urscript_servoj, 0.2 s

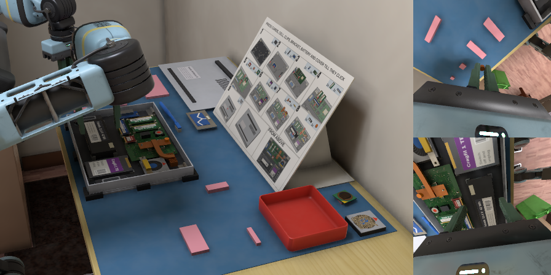R joints 137 3 -100 103 -77 78 6, 391 64 74, 1 0 -100, -100 -1 -1, 74. L joints 123 85 -86 134 -85 94 -11, 355 370 74, 0 0 -100, -87 -49 0, 11. Torso joints 342. Base. Camera 230 -1154 734, 29 82 -50, 94 -33 1
servoj([2.3943, 0.0524, -1.7391, 1.7949, -1.3409, 1.3649, 0.1114]) # right
rq_move(83) # right
servoj([2.1537, 1.4900, -1.4929, 2.3435, -1.4920, 1.6460, -0.2001]) # left
rq_move(230) # left
set_torso([0.342])
set_base([0.000, 0.000, 0.0000])

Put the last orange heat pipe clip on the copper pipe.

servoj([2.4148, 0.2250, -1.7601, 1.9249, -1.3468, 1.3609, 0.0649]) # right
rq_move(64) # right
servoj([2.2307, 1.3435, -1.5650, 2.3382, -1.4752, 1.6325, -0.1201]) # left
rq_move(255) # left
